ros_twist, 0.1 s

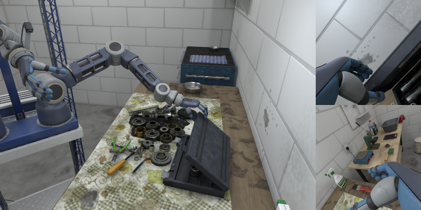R 592 109 482, 50 77 -40, 75 -61 -25, 81, tips 13 -10 103, 18 89 104, 3 90 105, -11 90 102. L 581 698 167, 42 35 -84, -64 -54 -55, 41, tips 13 -12 105, 17 -66 105, 4 -66 105, -10 -66 102. Camera 1244 5 717, -73 50 -46, 56 83 0

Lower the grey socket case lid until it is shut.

right_twist: {linear: {x: 0.000, y: 0.000, z: 0.000}, angular: {x: 0.00, y: 0.00, z: 0.00}}
right_gripper: {position: 0.081}
right_thumb: {thumb_x: 0.000, thumb_y: 0.000, thumb_z: 0.000}
right_index: {index_x: 0.000, index_y: 0.000, index_z: 0.000}
right_middle: {middle_x: 0.000, middle_y: 0.000, middle_z: 0.000}
right_ring: {ring_x: 0.000, ring_y: 0.000, ring_z: 0.000}
left_twist: {linear: {x: -0.080, y: -0.065, z: -0.148}, angular: {x: 0.11, y: -0.11, z: 0.01}}
left_gripper: {position: 0.048}
left_thumb: {thumb_x: 0.000, thumb_y: 0.014, thumb_z: -0.005}
left_index: {index_x: 0.000, index_y: -0.010, index_z: 0.000}
left_middle: {middle_x: 0.000, middle_y: 0.000, middle_z: 0.000}
left_ring: {ring_x: 0.000, ring_y: -0.010, ring_z: 0.000}
